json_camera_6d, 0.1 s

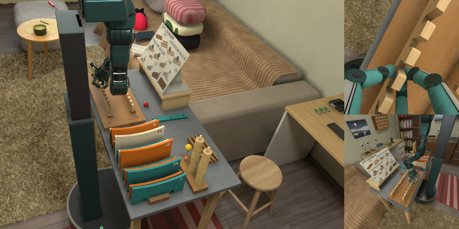R -439 -178 1877, -21 56 80, 91 -18 37, 5, tips 0 -20 151, 5 3 152, -6 3 152. Base. Camera 2014, 11 -74 -66
{"arm": {"position": [-0.439, -0.178, 1.877], "rotation": [-0.346, -0.808, 0.477, 0.914, -0.175, 0.366], "gripper": 0.005, "thumb": [0.000, -0.020, 0.151], "index": [0.005, 0.003, 0.152], "middle": [-0.006, 0.003, 0.152]}, "base": [0.000, 0.000, 0.000]}

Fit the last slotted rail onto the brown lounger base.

{"arm": {"position": [-0.439, -0.174, 1.882], "rotation": [-0.355, -0.807, 0.472, 0.909, -0.181, 0.375], "gripper": 0.013, "thumb": [0.000, 0.000, 0.141], "index": [-0.021, -0.012, 0.132], "middle": [0.018, -0.010, 0.132]}, "base": [0.000, 0.000, 0.000]}
